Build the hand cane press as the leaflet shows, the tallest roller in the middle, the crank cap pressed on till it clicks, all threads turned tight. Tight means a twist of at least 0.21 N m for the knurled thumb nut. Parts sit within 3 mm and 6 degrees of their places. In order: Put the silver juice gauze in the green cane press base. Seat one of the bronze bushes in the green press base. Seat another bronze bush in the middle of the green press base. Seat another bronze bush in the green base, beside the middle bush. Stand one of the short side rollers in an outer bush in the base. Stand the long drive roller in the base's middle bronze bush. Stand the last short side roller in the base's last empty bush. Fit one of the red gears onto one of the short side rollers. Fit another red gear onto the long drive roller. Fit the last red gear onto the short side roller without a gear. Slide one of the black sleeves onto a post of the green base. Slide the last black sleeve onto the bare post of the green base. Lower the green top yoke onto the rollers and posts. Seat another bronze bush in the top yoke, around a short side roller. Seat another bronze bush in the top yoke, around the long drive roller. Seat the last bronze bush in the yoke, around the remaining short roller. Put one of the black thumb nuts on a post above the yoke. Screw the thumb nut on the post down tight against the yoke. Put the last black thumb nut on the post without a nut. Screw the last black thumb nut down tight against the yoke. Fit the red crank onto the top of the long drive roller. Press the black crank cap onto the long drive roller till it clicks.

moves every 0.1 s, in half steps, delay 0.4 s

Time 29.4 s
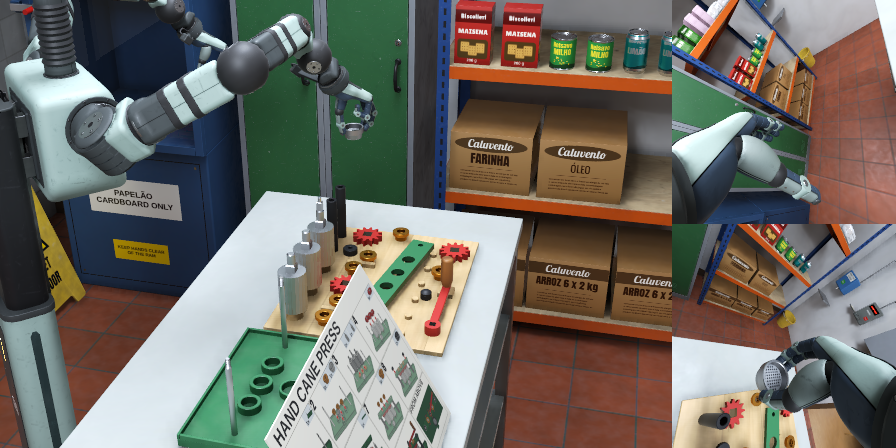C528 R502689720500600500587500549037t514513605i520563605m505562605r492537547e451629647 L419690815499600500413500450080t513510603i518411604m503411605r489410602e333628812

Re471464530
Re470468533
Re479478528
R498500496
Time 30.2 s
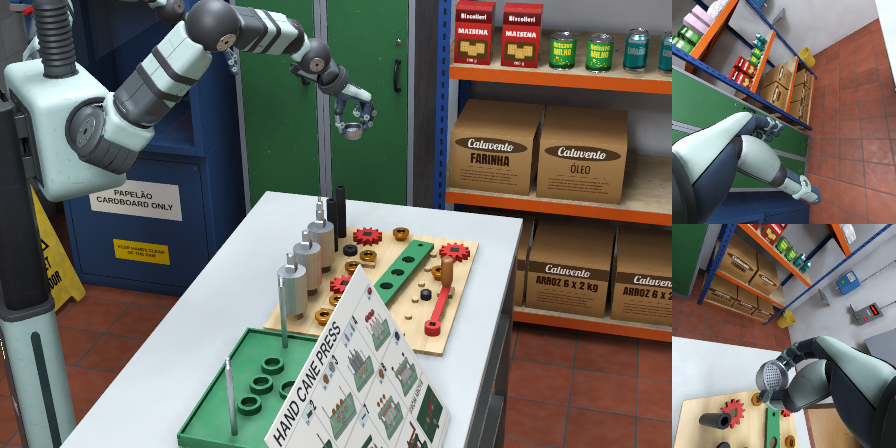C528 R502689720500600500587500549037t514513605i520563605m505562605r492537547e440614656 L419690815499600500413499450080t513510603i518411604m503411605r489410602e333628812

R509518413500528500500
R511522391500532500500
R510522389500532500500t500518497
R505524390500534500500
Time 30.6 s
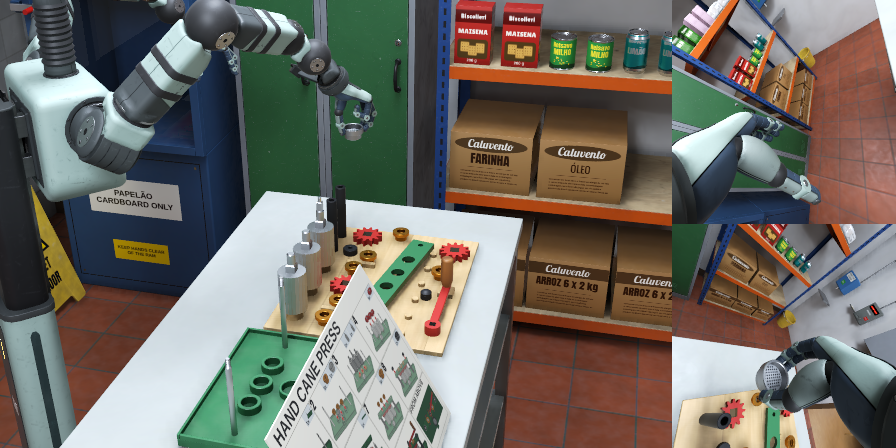C528 R502690720500600500587500549037t514513605i520563605m505562605r492537547e439613656 L419690815499600500413499450080t513510603i518411604m503411605r489410602e333628812

R502526392500534500500
R497524395500534500500
R492524395500532500500
R486524391498532501500
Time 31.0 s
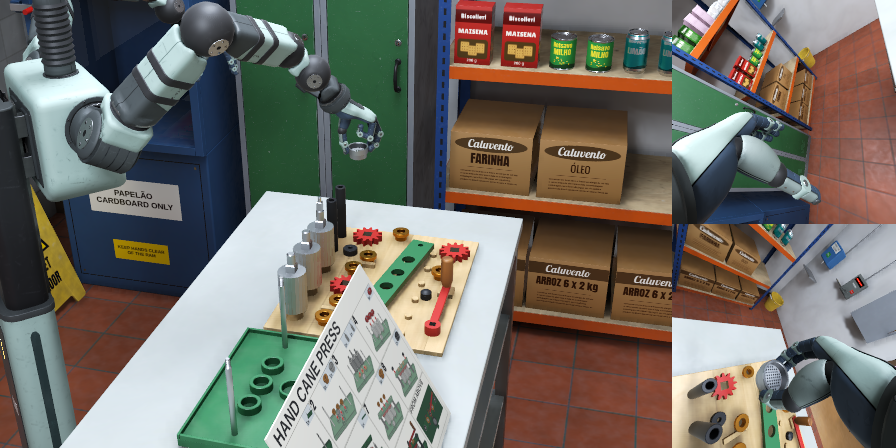C528 R505694699500600500596500529037t513513605i520563605m505562605r492537547e438613645 L419690815499600500413500450080t513510603i518411604m503411605r489410602e333628812

R481524392498534501500
R479524395500534500500
R477526396500534500500
R476526394498532501500
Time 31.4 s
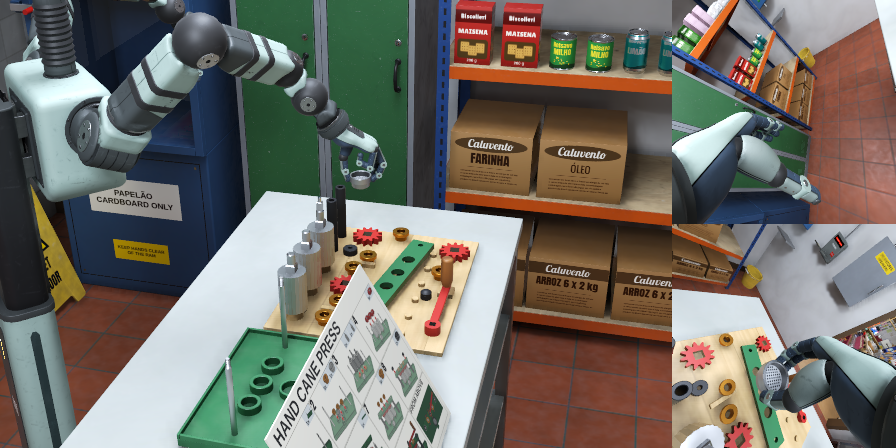C528 R504700677500600501600500504037t513513605i520563605m505562605r492537547e436615634 L419690815499600500413499450080t513510603i518411604m503411605r489410602e333628812

R477524396498532501500e483520452
R477524396500534500500e481500478
R476526394500534500500e483474514
R476524394497532499500e487470526
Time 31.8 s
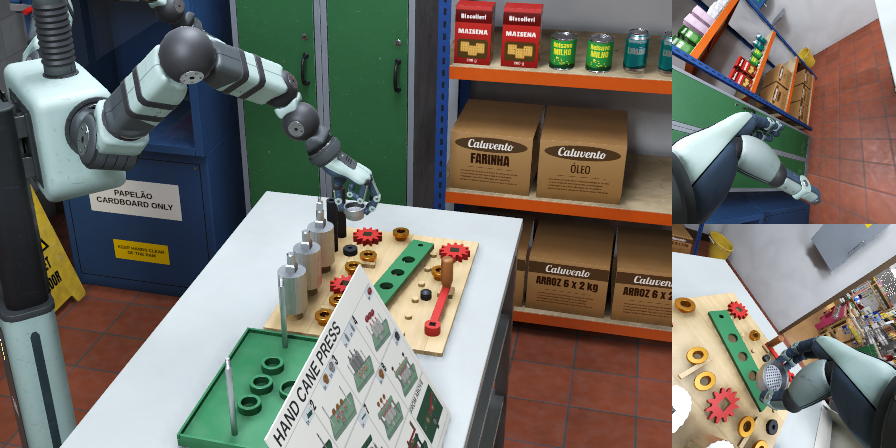C528 R500705654500600501598500479037t513513605i520563605m505562605r492537547e432617623 L419690815499600500413500450080t513510603i518411604m503411605r489410602e333628812

R475522397498532501500e495484516
R473524398500534500500t502519497i498491499e502490517
R473526396500534500500e512492525
R468526397500534500500e519496531
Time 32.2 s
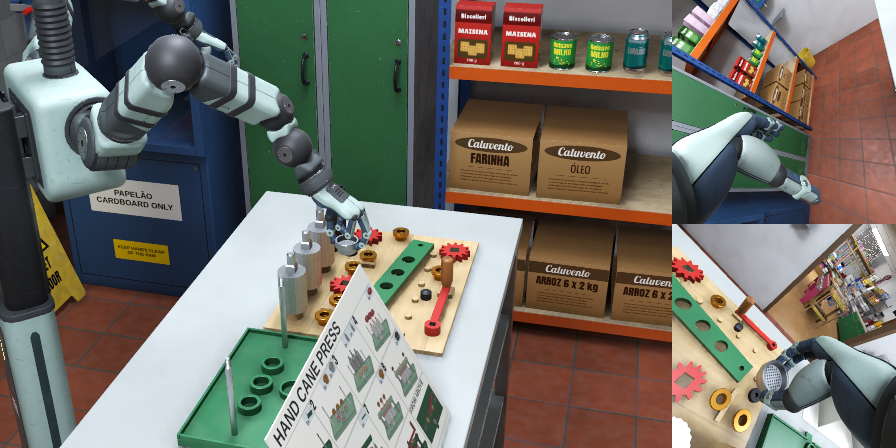C528 R496711631499600501590501456037t513513605i520563605m505562605r492537547e427617618 L419690815499600500413500450080t513510603i518411604m503411605r489410602e333628812

R463524399500532500500e525500532
R456522403500532500500e530506529
R451522404498534501500e534514525
R448524405498534501500e538524520
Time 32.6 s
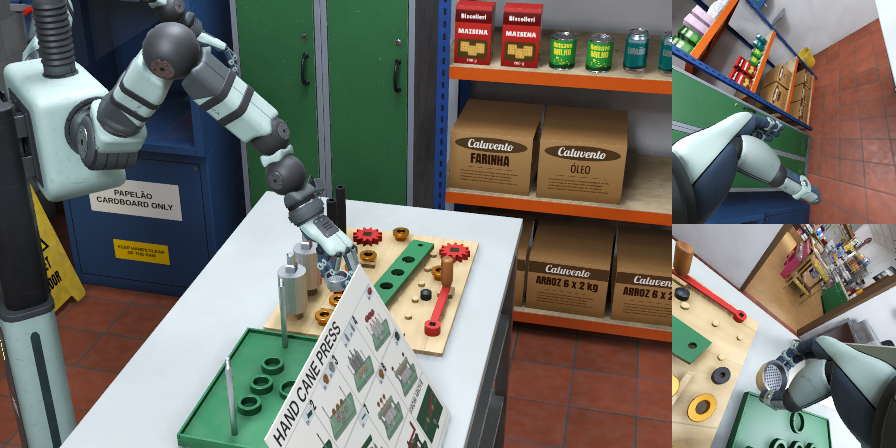C528 R490717609499600500577501436037t513513605i520563605m505562605r492537547e427614622 L419690815499600500413499450080t513510603i518411604m503411605r489410602e333628812

R445526409500532500500e538530511
R452530421499528498500e529534491
R462534439499522498500e518536474
R477524467500512500500
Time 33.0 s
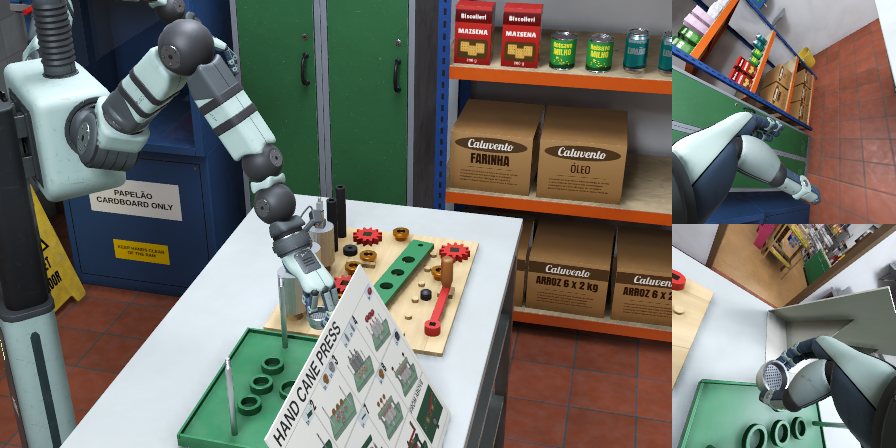C528 R482722588499600500559501419037t513513605i519563606m505562605r492537547e433615628 L419690815499600500413500450080t513510603i518411604m503411605r489410602e333628812

R491508489
hold
hold
hold
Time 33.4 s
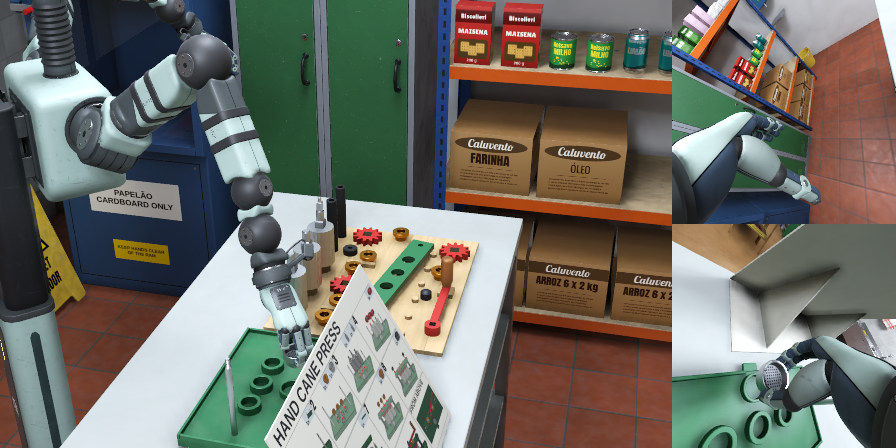C528 R472729572500600500541500409037t513513605i519563606m505562605r492537547e439622626 L419690815499600500413499450080t513510603i518411604m503411605r489410602e333628812

hold
R496498500
R496496502
R496496502
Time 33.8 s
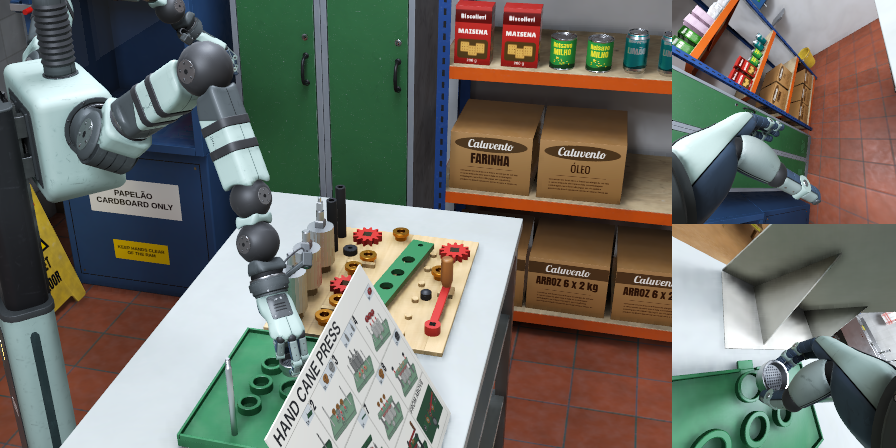C528 R472730570499600500539501408037t513513605i519563606m505562605r492537547e439623625 L419690815499600500413499450080t513510603i518411604m503411605r489410602e333628812

hold
hold
hold
R498508501
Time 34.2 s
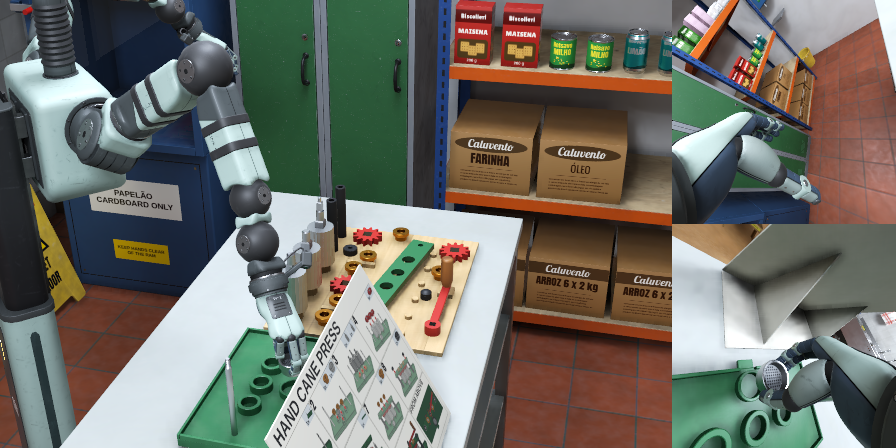C528 R472730570499600500539501408037t513513605i519563606m505562605r492537547e439623625 L419690815499600500413500450080t513510603i518411604m503411605r489410602e333628812

R496518502501500497500
R496522500
R496524500501500497500
R496522502
R496520502501500497500
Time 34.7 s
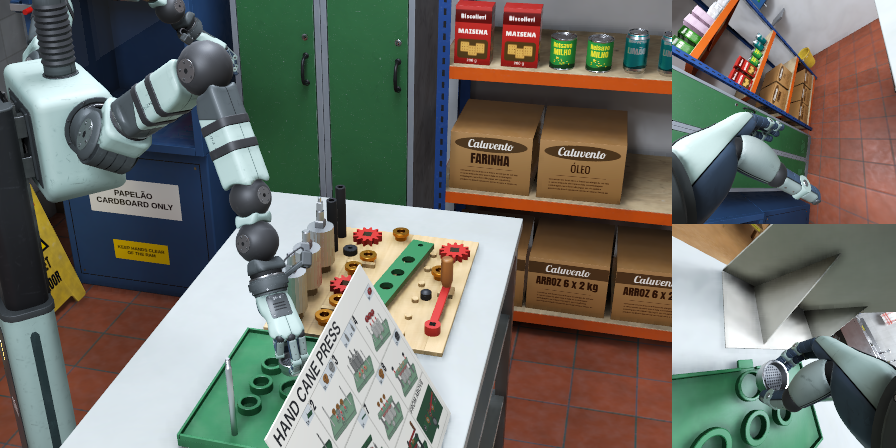C528 R472730570499600500540501408037t513513605i519563606m505562605r492537547e439623625 L419690815499600500413500450080t513510603i518411604m503411605r489410602e333628812

R496510500
R496502500499500498500
Rt500518496
hold
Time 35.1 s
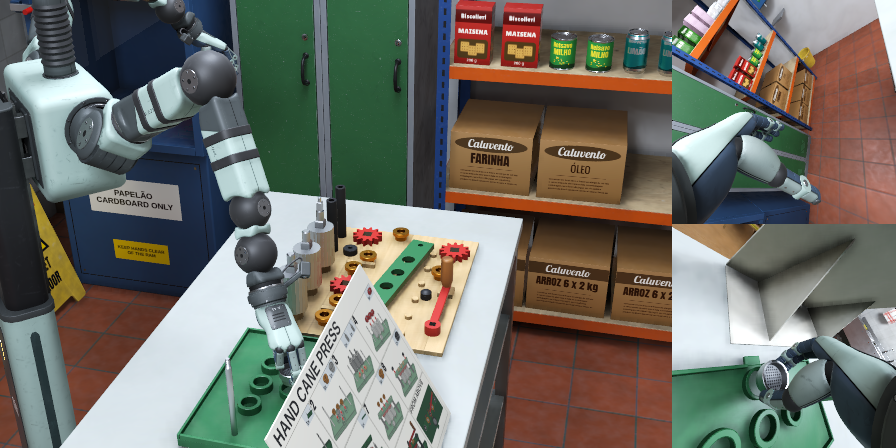C528 R471736571501600501540500408037t513513605i519563606m505562605r492537547e441627623 L419690815499600500413500450080t513510603i518411604m503411605r489410602e333628812

R498498501
R498500501
R498502501
R498508501
